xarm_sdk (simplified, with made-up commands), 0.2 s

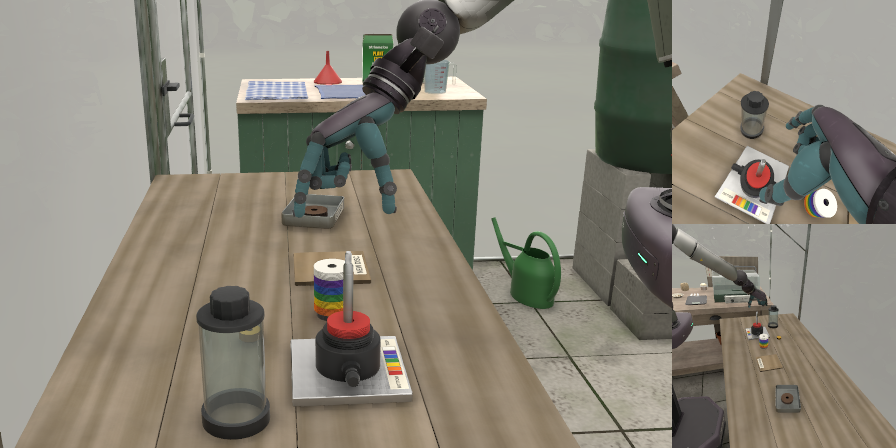R 527 184 214, -9 35 -93, 96 26 1, 63, tips 15 -6 124, 15 101 125, 6 44 74, -10 41 66, -21 39 59. Base. Camera 424 1017 499, 13 -93 -35, -99 -13 0
arm.set_servo_cartesian([526.9, 184.2, 214.0, 179.6, -21.1, 105.4])
arm.set_gripper_position(557)
arm.move_thumb(15.2, -5.8, 123.8)
arm.move_index(15.2, 100.7, 124.8)
arm.move_middle(6.4, 43.6, 74.2)
arm.move_ring(-10.1, 40.6, 65.8)
arm.move_little(-21.1, 39.4, 59.1)
base.move(0.0, 0.0, 0.0)

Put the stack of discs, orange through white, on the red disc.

arm.set_servo_cartesian([540.8, 128.7, 203.6, 179.3, -19.0, 102.5])
arm.set_gripper_position(636)
arm.move_thumb(15.2, -12.7, 123.3)
arm.move_index(15.5, 105.7, 123.5)
arm.move_middle(6.4, 43.0, 73.5)
arm.move_little(-20.8, 39.4, 59.3)
base.move(0.0, -0.1, 0.0)
